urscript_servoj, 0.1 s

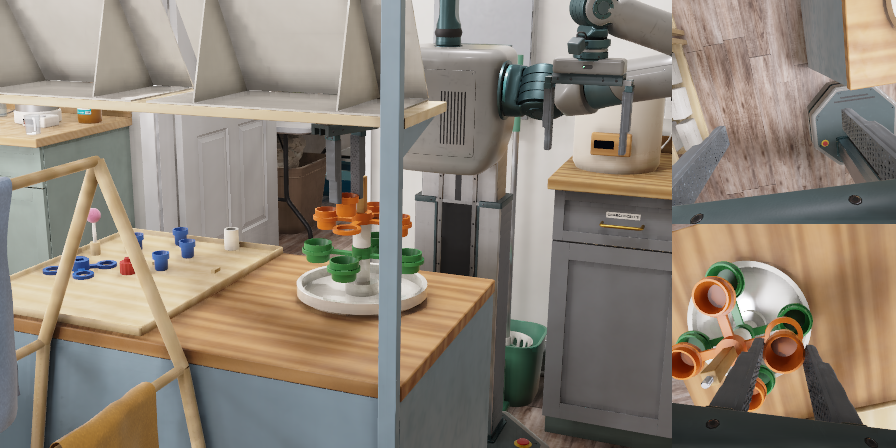R joints 109 8 -103 71 -68 86 -8, 677 15 225, 0 1 -100, 93 -37 -1, 45. L joints 123 72 -93 122 -66 108 -126, 427 402 303, 0 0 -100, 0 -100 0, 128. Torso joints 726. Base. Camera 2226 709 618, -88 -41 -26, -42 91 0
servoj([1.9041, 0.1397, -1.8040, 1.2367, -1.1945, 1.5020, -0.1457]) # right
rq_move(166) # right
servoj([2.1438, 1.2499, -1.6297, 2.1254, -1.1517, 1.8806, -2.2042]) # left
rq_move(0) # left
set_torso([0.726])
set_base([0.000, 0.000, 0.0000])

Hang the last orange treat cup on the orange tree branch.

servoj([1.8947, 0.1355, -1.8074, 1.2400, -1.2039, 1.4884, -0.1427]) # right
rq_move(186) # right
set_base([0.000, 0.000, 0.0002])
